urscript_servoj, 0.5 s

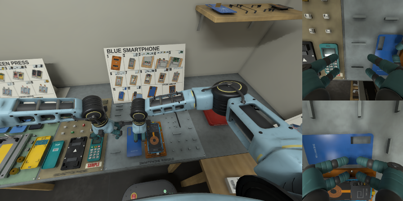R joints 77 16 -104 96 76 -70 85, 393 20 17, 0 8 -100, 100 -2 0, 14, tips 19 -15 110, 19 15 109, -19 14 109, -19 -14 109. L joints 99 46 -120 121 -97 68 -16, 378 161 68, -1 2 -100, -1 -100 -2, 61, tips 19 39 120, 19 -38 120, -19 -38 120, -19 38 120. Torso joints 687. Base. Head -8 50. Camera 130 -9 600, 64 -8 -77, -13 -99 0
servoj([1.3507, 0.2770, -1.8161, 1.6829, 1.3235, -1.2176, 1.4867]) # right
rq_move(224) # right
set_thumb([0.019, -0.015, 0.110]) # right
set_index([0.019, 0.015, 0.109]) # right
set_middle([-0.019, 0.014, 0.109]) # right
set_ring([-0.019, -0.014, 0.109]) # right
servoj([1.7276, 0.8080, -2.0888, 2.1176, -1.6928, 1.1942, -0.2709]) # left
rq_move(116) # left
set_thumb([0.019, 0.039, 0.120]) # left
set_index([0.019, -0.038, 0.120]) # left
set_middle([-0.019, -0.038, 0.120]) # left
set_ring([-0.019, 0.038, 0.120]) # left
set_torso([0.687])
set_base([0.000, 0.000, 0.0000])
set_head([-0.1315, 0.8724])

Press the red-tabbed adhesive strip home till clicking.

servoj([1.3925, 0.2100, -1.8352, 1.6505, 1.3633, -1.2865, 1.5069]) # right
set_index([0.019, 0.016, 0.109]) # right
servoj([1.7370, 0.8212, -2.0757, 2.1302, -1.6860, 1.1839, -0.2777]) # left
rq_move(113) # left
set_thumb([0.019, 0.047, 0.118]) # left
set_ring([-0.019, 0.039, 0.120]) # left
set_base([0.000, 0.000, 0.0001])
